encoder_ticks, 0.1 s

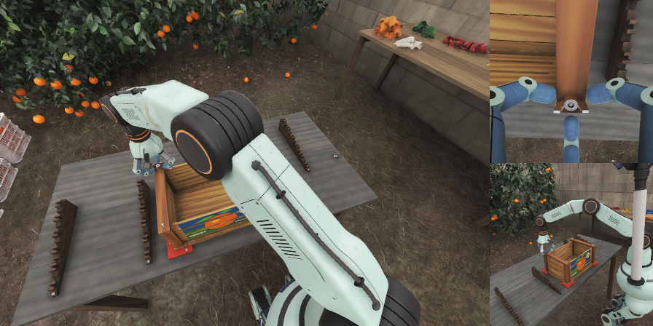R joints -33 45 61 -4 68 -29, 525 346 182, 0 1 -100, 45 89 0, 37, tips 0 -27 132, 23 13 132, -23 13 133. Torso joints 277. Base. Head -18 52. Camera 44 186 721, 59 -20 -79, -32 -95 0
1672,2556,2742,2000,2820,1719,37,0,-27,132,23,13,132,-23,13,133,277,0,0,2048,1838,2638

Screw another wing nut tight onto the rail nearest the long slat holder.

1672,2555,2743,1998,2819,1407,37,0,-27,132,23,13,132,-23,13,132,277,0,0,2048,1839,2638
